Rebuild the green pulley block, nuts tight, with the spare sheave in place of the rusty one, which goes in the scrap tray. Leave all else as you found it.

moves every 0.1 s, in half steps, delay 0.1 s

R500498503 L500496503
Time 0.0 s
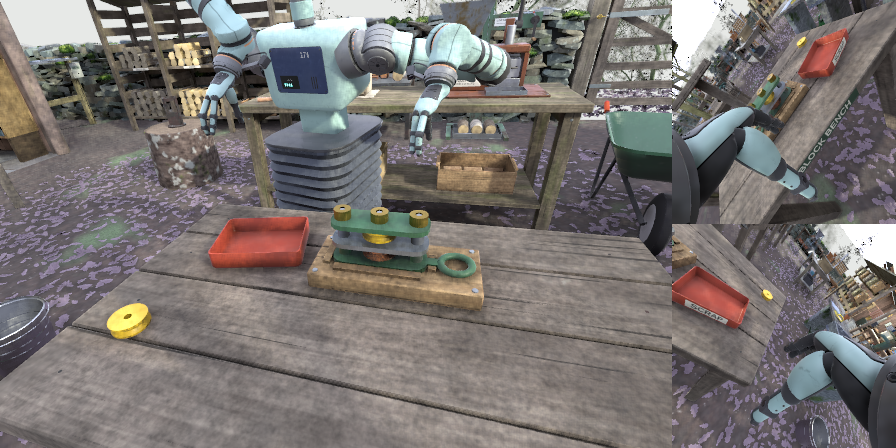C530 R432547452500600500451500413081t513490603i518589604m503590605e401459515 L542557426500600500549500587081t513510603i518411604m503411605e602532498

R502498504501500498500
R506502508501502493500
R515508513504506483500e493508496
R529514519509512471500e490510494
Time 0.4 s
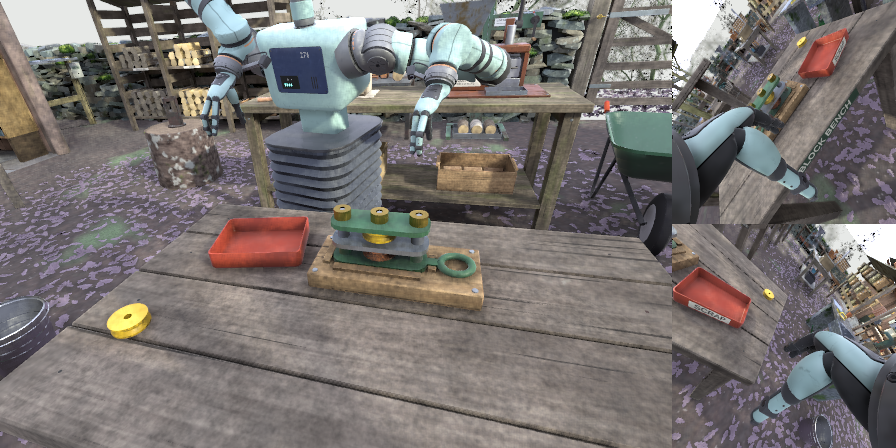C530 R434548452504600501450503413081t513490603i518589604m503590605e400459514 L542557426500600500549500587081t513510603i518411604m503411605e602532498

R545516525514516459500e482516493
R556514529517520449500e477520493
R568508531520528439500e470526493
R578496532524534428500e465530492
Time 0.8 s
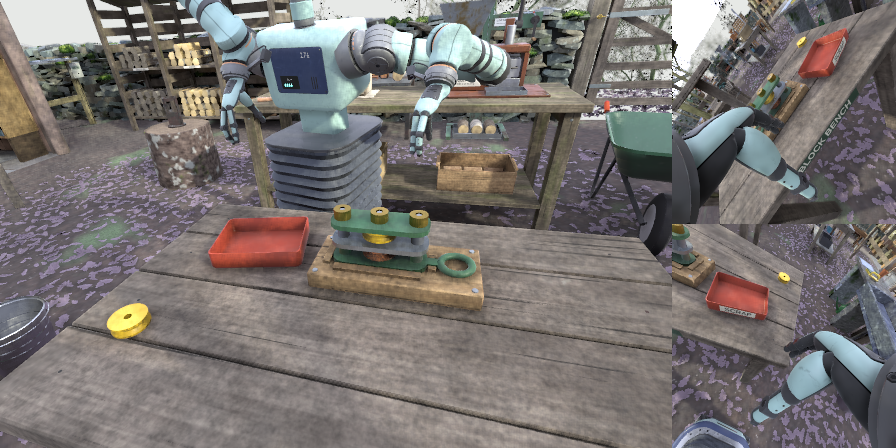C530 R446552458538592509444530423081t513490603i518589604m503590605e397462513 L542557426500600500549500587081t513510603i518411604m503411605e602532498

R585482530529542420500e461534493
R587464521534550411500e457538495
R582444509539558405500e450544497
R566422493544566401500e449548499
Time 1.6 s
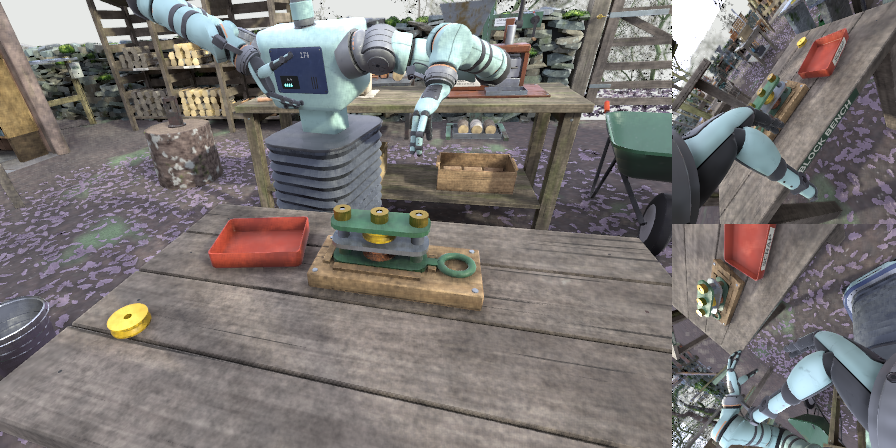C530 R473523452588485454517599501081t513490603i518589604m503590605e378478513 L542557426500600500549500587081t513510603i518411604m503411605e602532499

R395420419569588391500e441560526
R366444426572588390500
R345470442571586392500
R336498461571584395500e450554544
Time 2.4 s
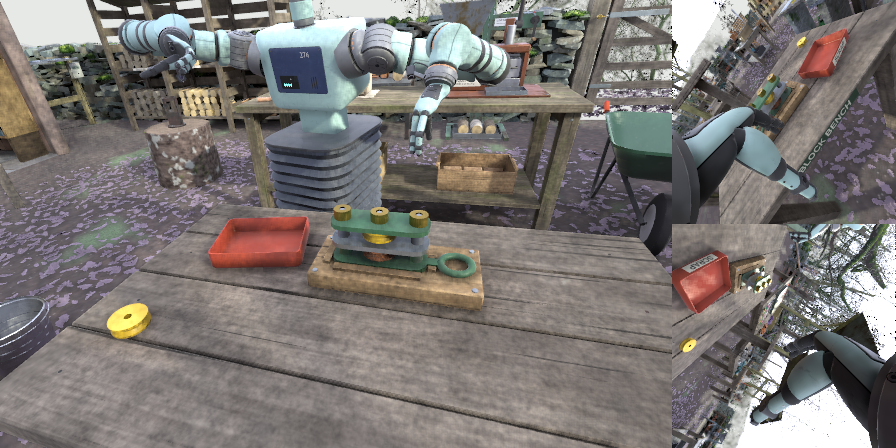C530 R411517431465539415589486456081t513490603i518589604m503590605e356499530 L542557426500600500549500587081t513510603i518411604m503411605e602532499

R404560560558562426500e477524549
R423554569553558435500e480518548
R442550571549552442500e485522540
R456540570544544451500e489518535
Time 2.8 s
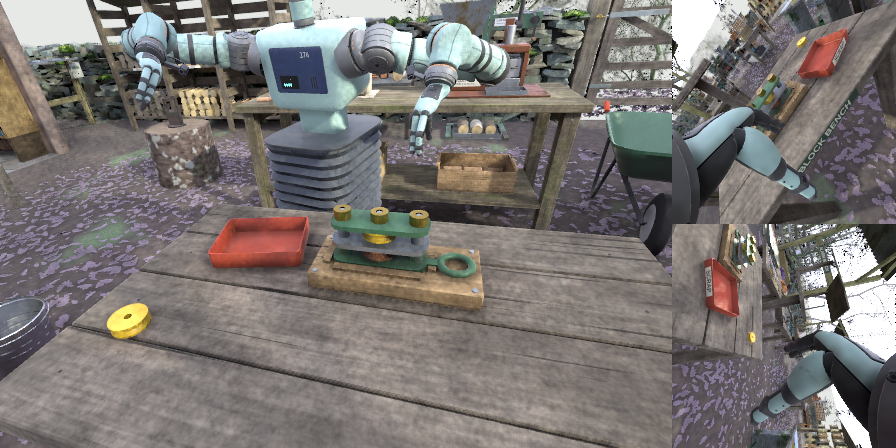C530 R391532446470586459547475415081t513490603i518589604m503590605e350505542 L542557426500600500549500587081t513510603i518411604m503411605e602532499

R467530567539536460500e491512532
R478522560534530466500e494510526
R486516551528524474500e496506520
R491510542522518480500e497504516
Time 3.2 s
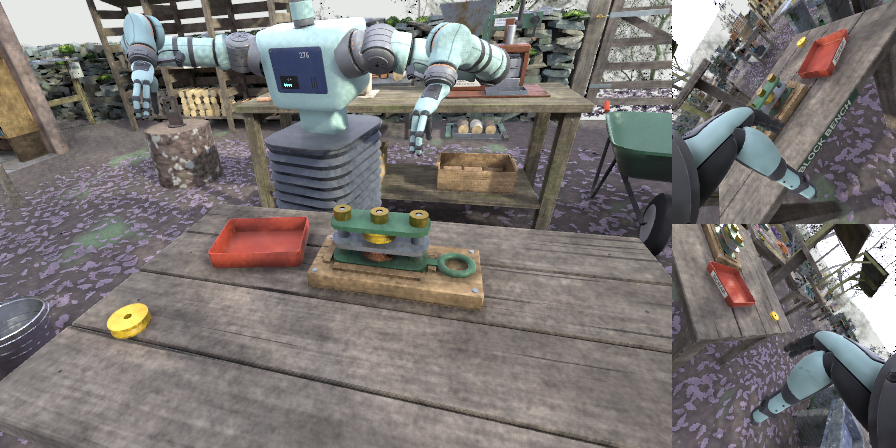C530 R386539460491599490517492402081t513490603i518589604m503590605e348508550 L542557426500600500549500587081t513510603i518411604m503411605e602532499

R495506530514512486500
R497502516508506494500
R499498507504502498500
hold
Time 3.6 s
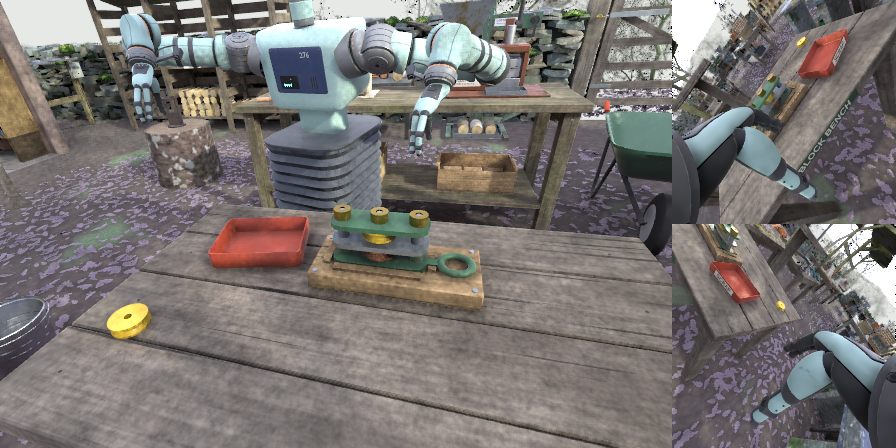C530 R385541466500600500509500400081t513490603i518589604m503590605e347509553 L542557426500600500549500587081t513510603i518411604m503411605e602532499

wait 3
R499496504
hold
R500496503
R500496503
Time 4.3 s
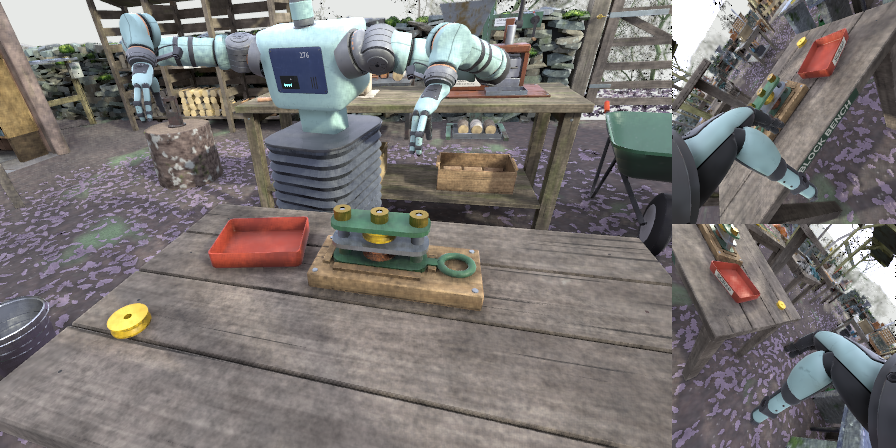C530 R385540466500600500509500400081t513490603i518589604m503590605e347508553 L542557426500600500549500587081t513510603i518411604m503411605e602532499

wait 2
B501502501
B504508503
B509517506
L504502495 B513526510
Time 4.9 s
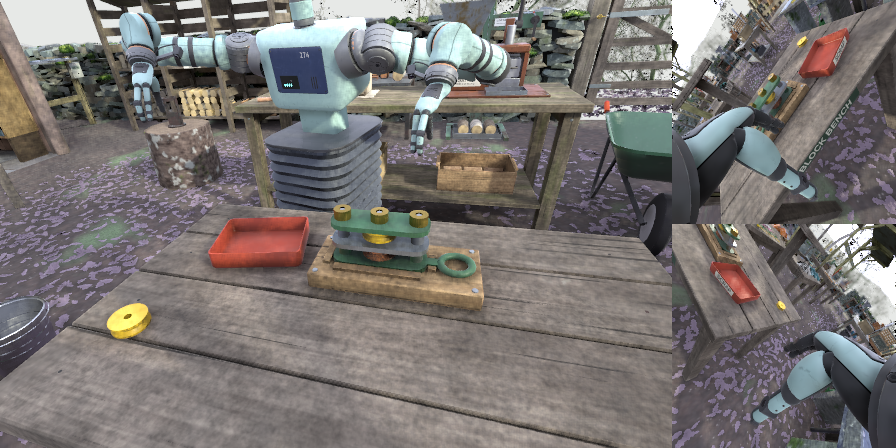C530 R386540465500600500510500400081t513490603i518589604m503590605e348508551 L543557426500600500549500587081t513510603i518411604m503411605e603532498

B517533513
B521541515
B524547517
B526552519
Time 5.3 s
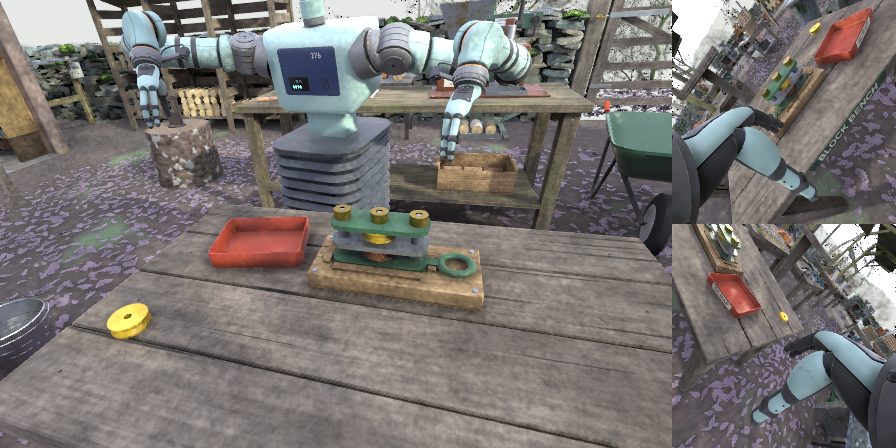C530 R398540448500600500513500401081t513490603i518589604m503590605e357508533 L557557414500600500545500589081t513510603i518411604m503411605e614532489

B528556521
B529558522
B530559523
B530560523
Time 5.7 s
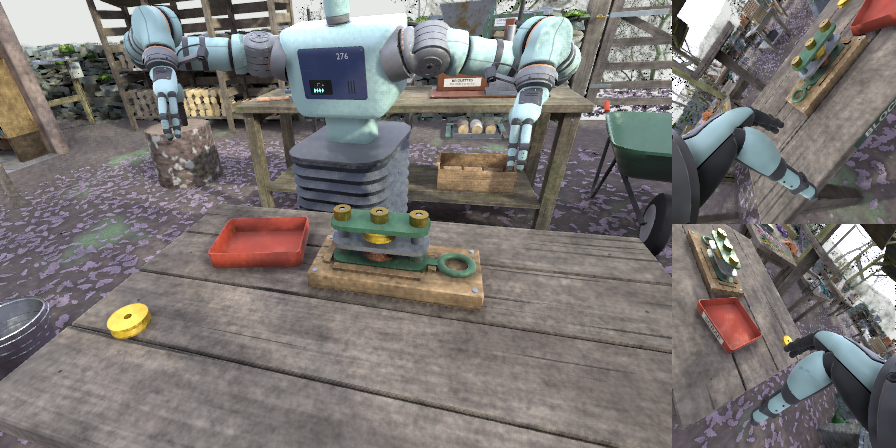C530 R421540420500600500520500402081t513490603i518589604m503590605e374508503 L581557397500600500540500592081t513510603i518411604m503411605e633532475

B529558522
B527555520
B526551519
B523546517
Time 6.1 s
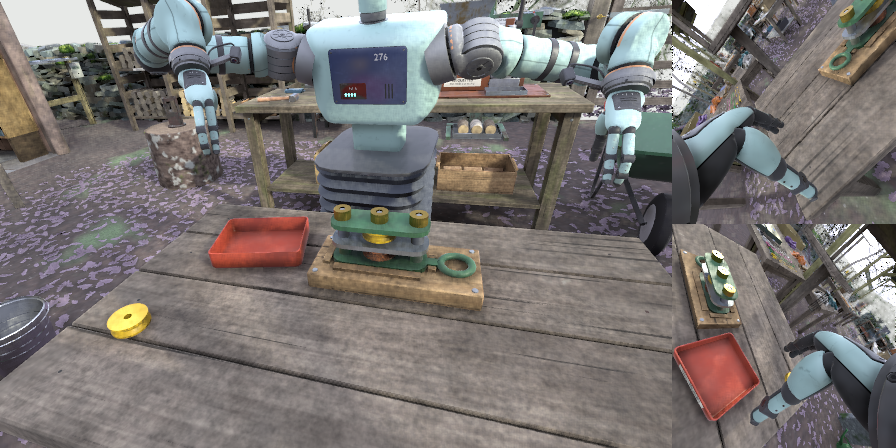C530 R447540392499600500526500403081t513490603i518589604m503590605e395508472 L608558380500600500533500594081t513510603i518411604m503411605e655532462

B520539515
B516531512
B512523509
B508515506
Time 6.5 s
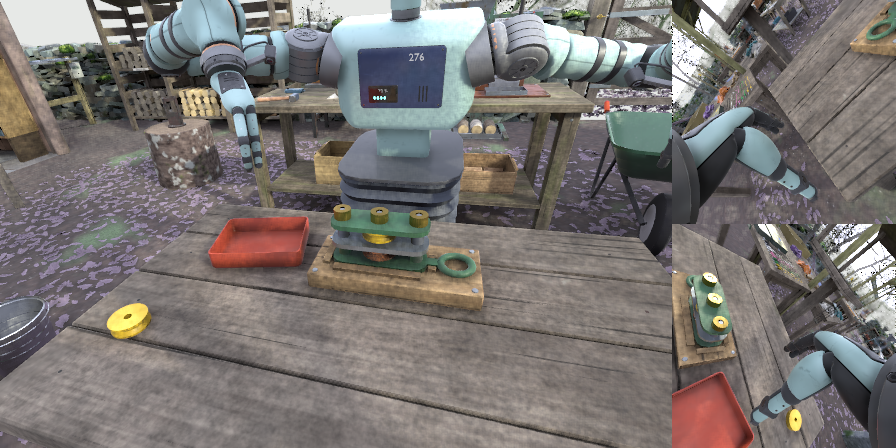C530 R466540374499600500531501405081t513490603i518589604m503590605e410508452 L628558369500600500529500596081t513510603i518411604m503411605e670532453

B503506502
hold
hold
hold
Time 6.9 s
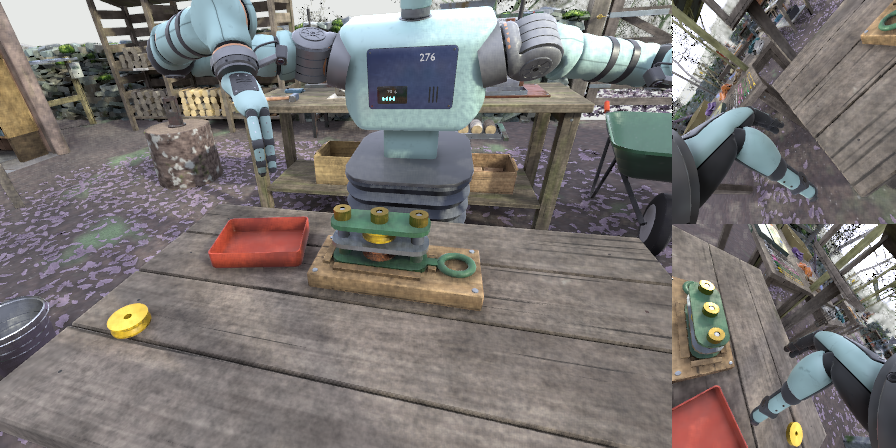C530 R470540371500600500532500405081t513490603i518589604m503590605e413508447 L632557367500600500528500596081t513510603i518411604m503411605e674531452

hold
hold
hold
hold
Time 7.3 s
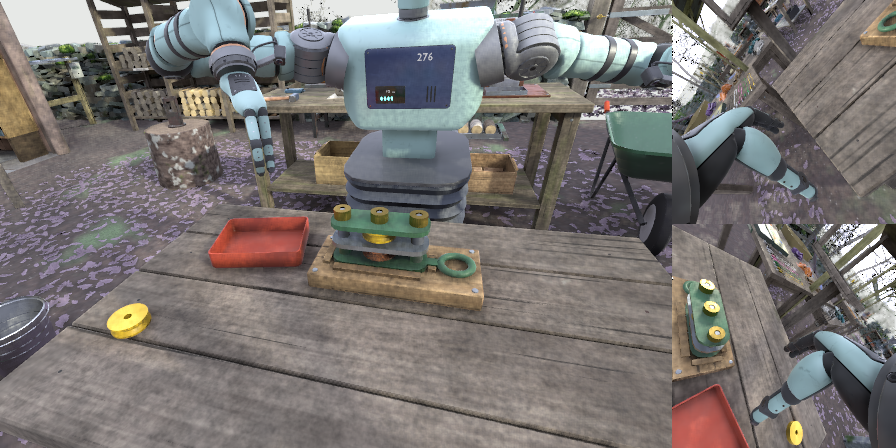C530 R470540371500600500532500405081t513490603i518589604m503590605e413508447 L632557367500600500528500596081t513510603i518411604m503411605e674532452

hold
Le498508496
Le495522490
Le492536488
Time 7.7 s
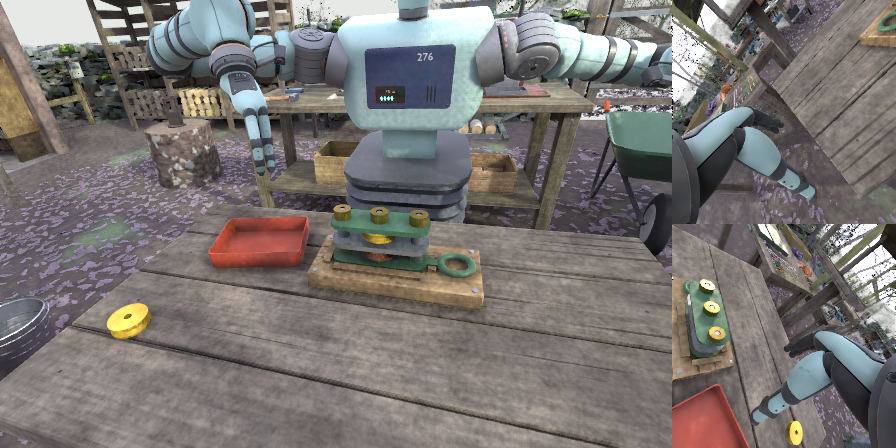C530 R470540371500600500532500405081t513490603i518589604m503590605e413508447 L631557368500600500528500596081t513510603i518411604m503411605e674532451

R506500502500498500500t500505501i500495501m500495500 L494496500500502500500t500495501i500505501m500505500
R516506503500494500500t500510501i500490501m500489500 L483490501500504500500t500490501i500510501m500511500e499506483
R531514503500488500500t500511501i500488501m500488500 L465488502500508500500t500489501i500512501m500512500
R550524500500480500500t500513500i500488500m500488500 L440490499500516500500t500487500i500512500m500512500
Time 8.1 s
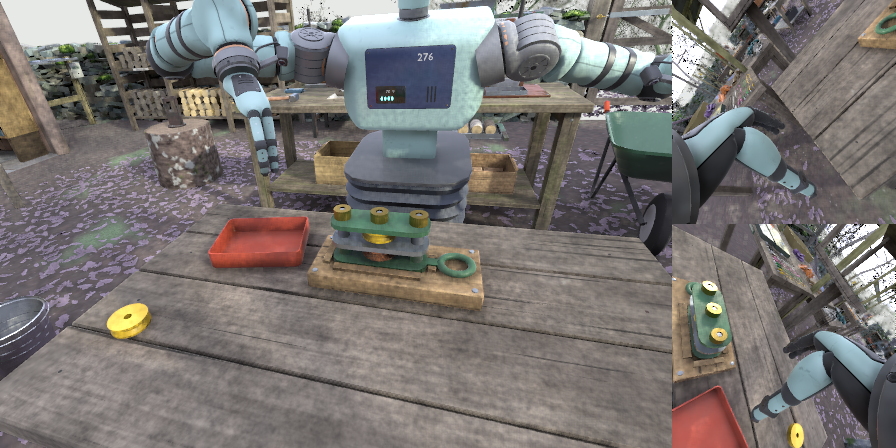C530 R472541371500600500534500406078t513494604i518584605m503585605e414509446 L630557367500600500529500596078t513506604i518416605m503415605e672537449

R567532499498474499500t500512500i500489500m500488500 L420492498500522500500t500488500i500511500m500512500
R581540500498470499500t500512500i500489500m500488500 L405494495500526500500t500489500i500511500m500512500
R582542502500470500500t500510500i500494500m500496500 L395496495499528502500t500490500i500506500m500504500
R572540501500472500500t500501500i500499500m500499500 L393496496499528502500t500499500i500501500m500501500e490448418
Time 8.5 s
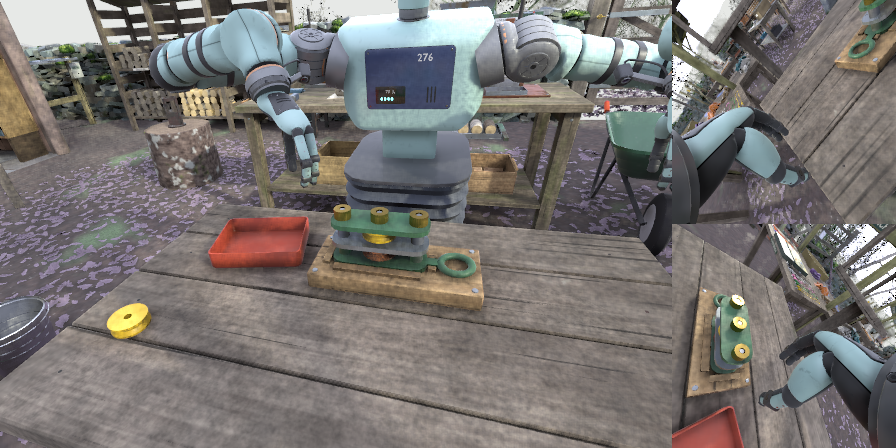C530 R486549370500600500551500414049t513508605i518570606m503570605e418515437 L613555366501600501544499590049t513492605i518430606m504430605e673531438

R553534503498480499500t500502500i500497500m500499500e517520477 L395496497499528502500t500498500i500503500m500501500e481440414
R529522503500488497500t501518497i500487498m500492499e514526483 L399496498499528502500t501482497i500514498m500508499e474440413
R510516503t500501500i500498500m500497500 L406496499500526503500t500498500i500502500m500503500e467458412
R502508501t500510498i500494499m500495499e503516497 L409494496500524503500t500490498i500505499m500505499e460508411
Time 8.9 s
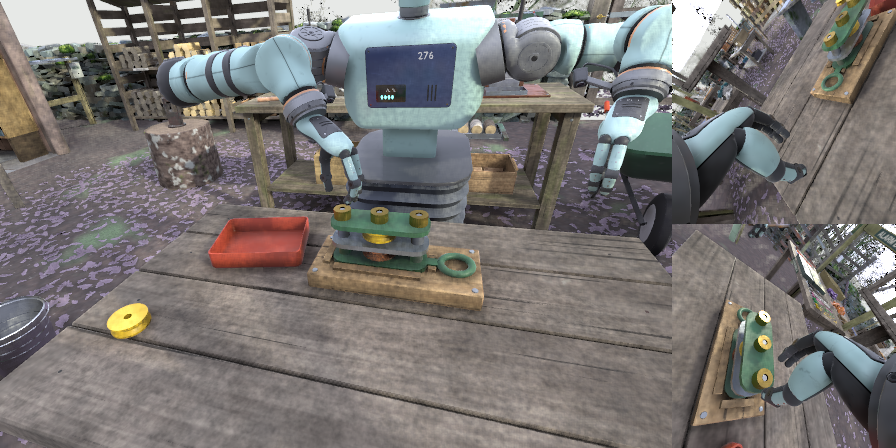C530 R498557370500600500564500423039t513514604i518564605m503567605e423521430 L590556365501600500562499579039t513486604i518436605m504433605e669517419

Rt499492501i500506501m500502501 L407494495500524503500t499508501i500493501m500498501e450554405
R500498503i500504500m500501500 L400496497499528502500i500496500m500498500
Rt500493501 L393496499499530502500t500507501
Rm500501500 L390494496499530502500m500499500
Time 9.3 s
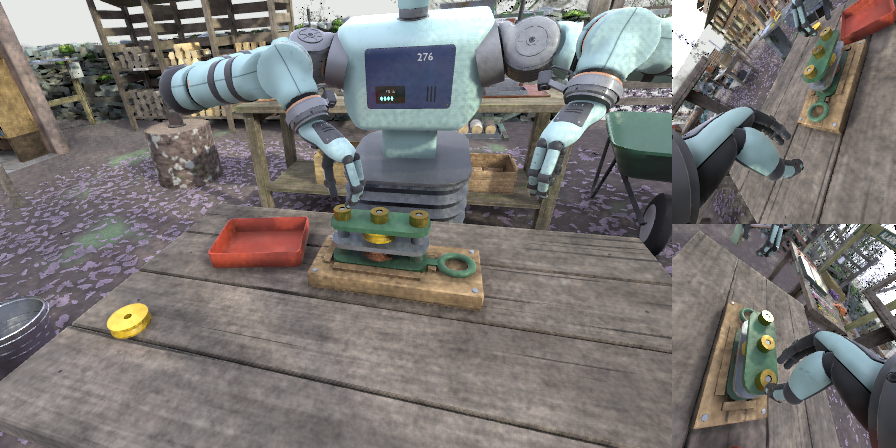C530 R499558370500600500564500423035t512517604i518564605m503565605e423523429 L570556364501600500575499566035t512483604i518436605m504435605e658524399

L390496496499528502500
L390496496499528502500e398540432
L393494496499528502500e396534443
L405498498500526503500e407526458
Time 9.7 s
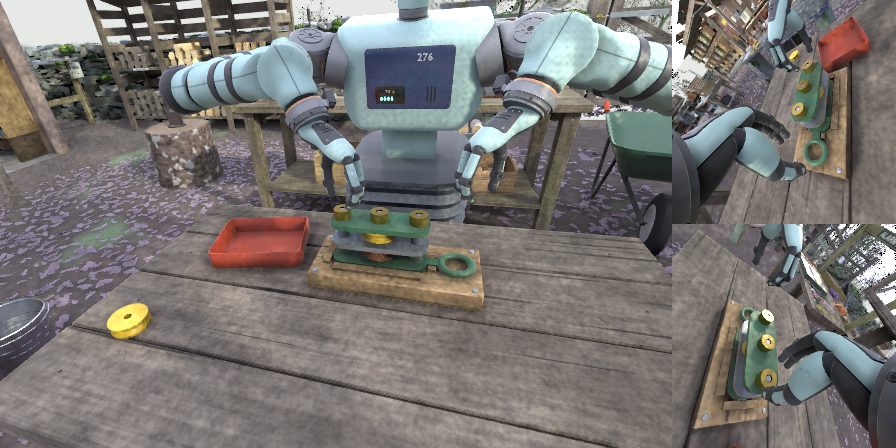C530 R498558370500600500564500423040t513513605i518566605m503566605e423523430 L546555363501600500588499547040t513486605i518435605m504434605e636533380

L422502499500522503500e421522472
L448508500499514502500
L473512501499508502500
L492508501
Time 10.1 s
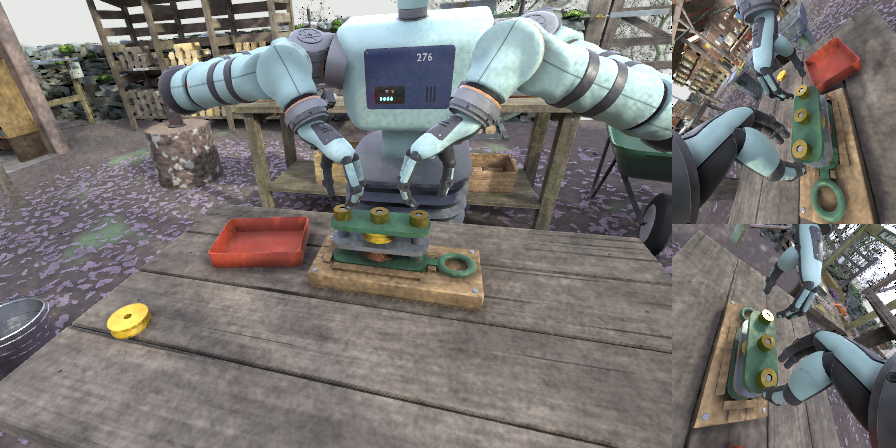C530 R498558370500600500564500423040t513513605i518566605m503566605e423523430 L529557362501600500595499533040t513487605i518435605m504434605e619537374

L499502502
hold
hold
hold
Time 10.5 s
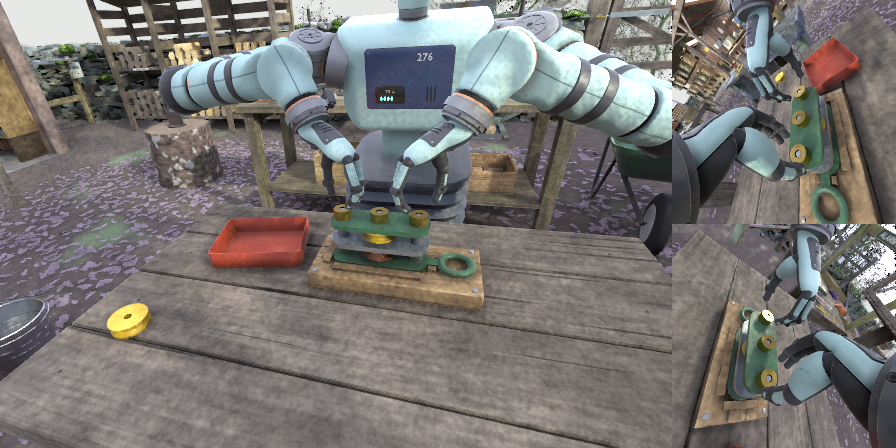C530 R498558370500600500564500423040t513513605i518566605m503566605e423523430 L527558362500600500595500531040t513487605i518435605m504434605e618539374

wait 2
R503496503 L500494503
L502494504
R502498501
hold
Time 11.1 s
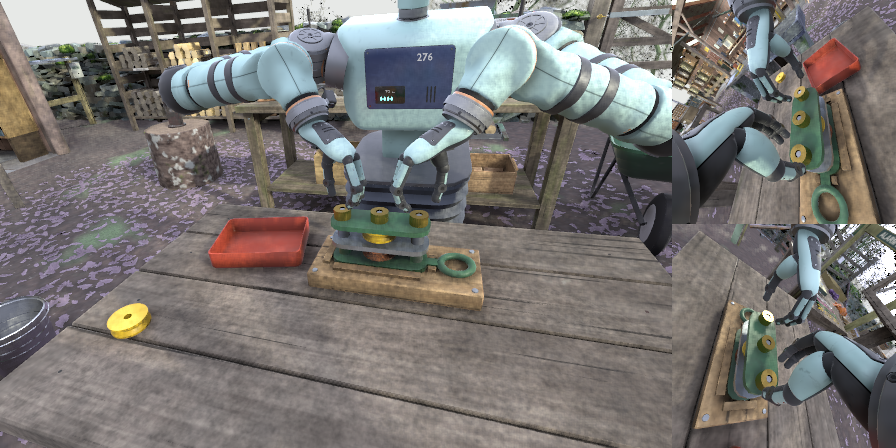C530 R499558370500600500564500423040t513513605i518566605m503566605e423523429 L527558362500600500595500531040t513487605i518435605m504434605e618538374

hold
R500504503 L501504498
R500512503t500504500i500497500m500497500 L500512497t500496500i500503500m500503500
R500518503t500505500m500498500 L500518497t500494500m500502500
R500518503t501517497i500490499m500495499 L500520500t501482497i500510499m500506499
